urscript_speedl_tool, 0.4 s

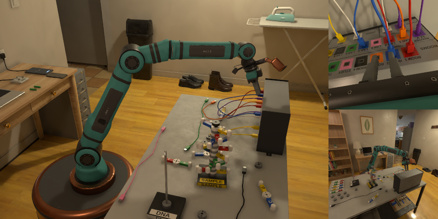R 465 688 1413, 37 92 -12, 31 0 95, 24. Base. Camera 897, -1 49 87, 100 2 0

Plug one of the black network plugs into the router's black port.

speedl(in_tool([-0.022, -0.267, -0.098, 0.01, 0.25, 0.04]), a=5)
rq_move(200)
set_base([0.000, 0.000, -0.004])
